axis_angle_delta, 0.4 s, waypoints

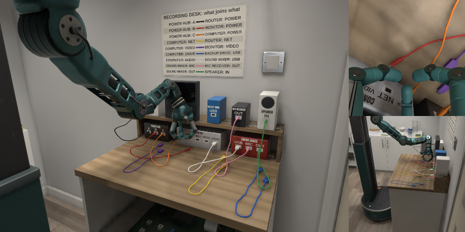R 613 -44 60, 0 0 -100, -10 100 0, 20, tips 0 -18 137, 16 9 136, -16 9 136. Base. Camera -258 -480 430, 85 46 -26, 47 -88 -2

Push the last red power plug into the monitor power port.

position: -0.1 -1.0 -2.5; rotation: -0.20 0.05 0.98 3.2; gripper: 2.0; thumb: 0.0 0.0 0.0; index: 0.0 0.0 0.0; middle: -0.1 0.0 0.0
base: 0.0 0.0 0.0
